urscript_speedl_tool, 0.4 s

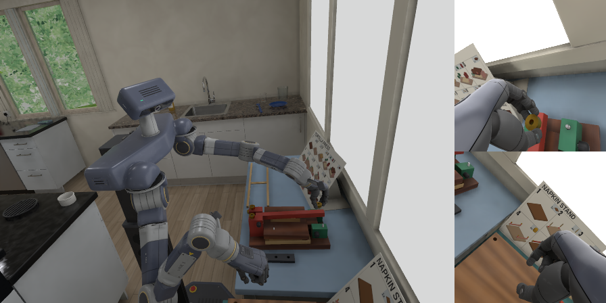R -7 645 493, 0 100 0, 100 0 4, 18, tips 15 24 125, 16 69 125, 7 44 74, -10 40 66, -22 39 59. L 296 710 865, 1 100 -2, -87 0 -50, 18, tips 14 -29 124, 24 -62 126, 6 -63 125, -10 -43 56, -22 -42 51. Base. Camera 887, -6 43 90, 99 13 0

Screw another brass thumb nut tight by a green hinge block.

speedl(in_tool([-0.001, 0.000, 0.000, 0.00, 0.00, 0.00]), a=5) # right
rq_move(208) # right
set_thumb([0.000, 0.000, 0.000]) # right
set_index([0.000, 0.000, 0.000]) # right
set_middle([0.000, 0.000, 0.000]) # right
set_ring([0.000, 0.000, 0.000]) # right
set_little([0.000, 0.000, 0.000]) # right
speedl(in_tool([0.065, 0.020, 0.129, 0.00, 0.00, 0.00]), a=5) # left
rq_move(246) # left
set_thumb([0.000, 0.000, 0.000]) # left
set_index([0.000, 0.000, 0.000]) # left
set_middle([0.000, 0.000, 0.000]) # left
set_ring([0.000, 0.000, 0.000]) # left
set_little([0.000, 0.000, 0.000]) # left
set_base([0.000, 0.000, 0.000])
